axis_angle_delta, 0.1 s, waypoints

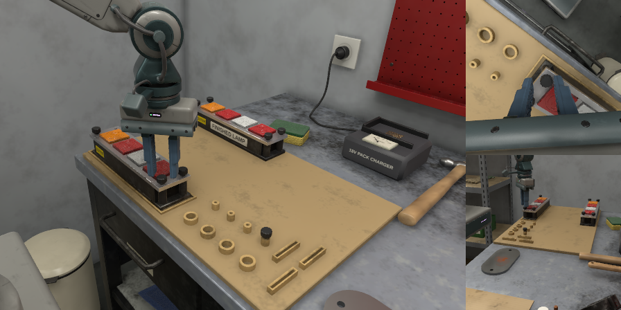R 388 151 92, 0 -1 -100, -69 73 -1, 26. Base. Camera 110 -321 415, 60 65 -48, 75 -66 5

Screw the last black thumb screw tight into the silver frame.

position: 0.8 -1.9 1.7; rotation: 0.00 0.00 1.00 19.0
base: 0.0 0.0 0.0
